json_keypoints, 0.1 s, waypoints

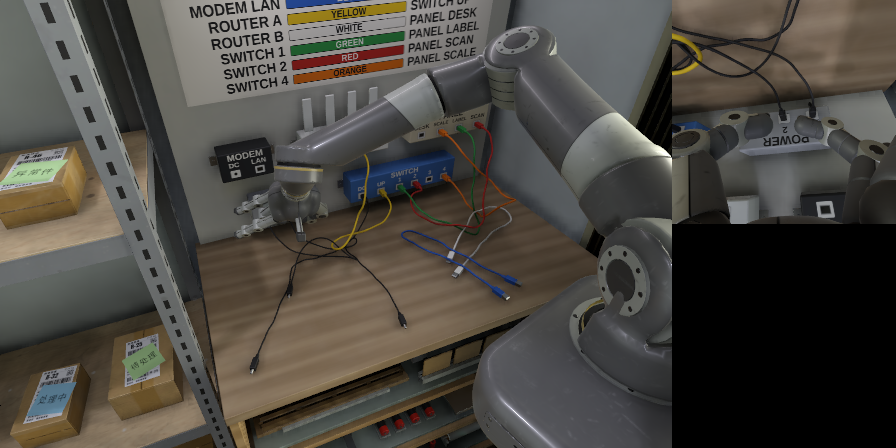R 752 85 127, 54 -15 -83, 40 91 9, 21, tips 0 -24 158, 30 125 156, 0 21 160, -30 123 159. Base. Camera 2 438 711, 68 -44 -59, -56 -82 -4
{"arm": {"points": [686.8, 103.0, 226.5, 743.3, 66.2, 125.2, 759.8, 104.0, 129.1], "thumb": [0.0, -23.6, 157.7], "index": [30.3, 125.2, 156.3], "middle": [0.0, 21.0, 160.2], "ring": [-30.3, 122.7, 158.8]}, "base": [0.0, 0.0, 0.000]}

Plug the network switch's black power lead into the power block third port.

{"arm": {"points": [671.5, 170.6, 221.6, 687.9, 115.0, 114.4, 725.1, 134.8, 118.2], "thumb": [0.0, -23.7, 157.8], "index": [30.3, 125.1, 157.5], "middle": [0.0, 21.1, 160.1], "ring": [-30.3, 125.9, 156.3]}, "base": [0.3, 0.0, 0.000]}
